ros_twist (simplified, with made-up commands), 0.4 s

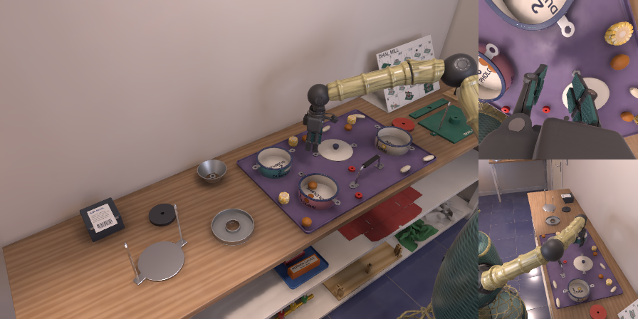R 821 -112 107, -1 0 -100, 39 -92 -1, 49. Base. Camera 135 975 1087, 55 -53 -65, -71 -71 -3

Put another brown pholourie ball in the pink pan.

twist: {linear: {x: 0.175, y: -0.204, z: -0.029}, angular: {x: 0.00, y: -0.01, z: 1.29}}
gripper: {position: 0.049}
cmd_vel: {linear: {x: 0.000, y: 0.000}, angular: {z: 0.000}}
